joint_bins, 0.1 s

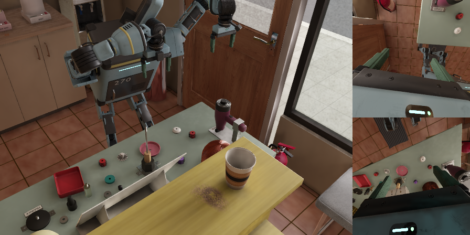R joints 154 9 -80 94 125 -101 91, 365 27 1146, 0 0 -100, 0 100 0, 110. L joints 48 129 6 111 134 -97 20, 327 425 1156, 0 0 -100, 0 -100 0, 110. Torso joints 362. Base. Camera 1491 -538 1900, -67 40 -63, 50 86 2

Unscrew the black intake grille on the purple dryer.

128 128 128 128 128 128 128 255 128 128 128 128 128 128 128 255 128 132 141 132
